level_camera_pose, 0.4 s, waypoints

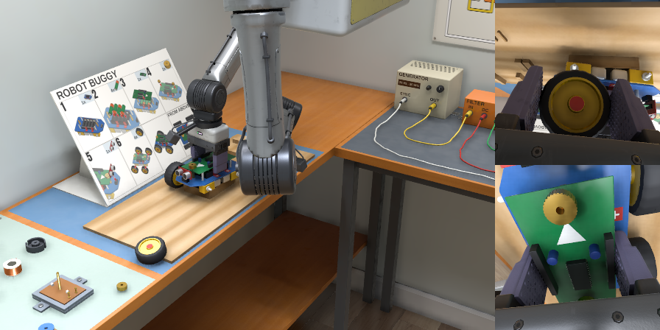R -99 745 1532, 0 100 0, -74 0 67, 63. L 12 723 1490, -34 86 38, -74 0 -67, 64. Base. Camera 1672, 0 44 90, 100 1 0
R475686633500600500426500567063 L503681622466586538426500433064 B500500500

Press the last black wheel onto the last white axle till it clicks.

R475686633501600499426501567048 L502682626460584537432500427052
